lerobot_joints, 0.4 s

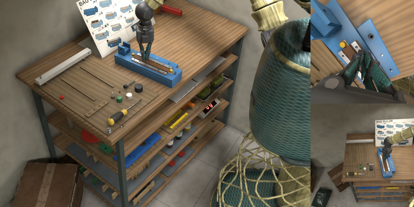R joints 152 38 -1 116 -47 -41 -75, 624 -423 82, 0 6 -100, -100 -7 -1, 7. Torso joints 578. Base. Camera 601 1131 1276, -1 -71 -70, -100 1 0
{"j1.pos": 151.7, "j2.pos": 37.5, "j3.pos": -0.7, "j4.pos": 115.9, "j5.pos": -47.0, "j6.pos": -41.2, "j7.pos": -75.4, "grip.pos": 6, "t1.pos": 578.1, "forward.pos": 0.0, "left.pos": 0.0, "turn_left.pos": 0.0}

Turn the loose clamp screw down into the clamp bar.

{"j1.pos": 150.6, "j2.pos": 25.3, "j3.pos": -8.7, "j4.pos": 116.2, "j5.pos": -28.7, "j6.pos": -31.0, "j7.pos": -36.4, "grip.pos": 0, "t1.pos": 577.8, "forward.pos": 0.0, "left.pos": 0.0, "turn_left.pos": 0.0}
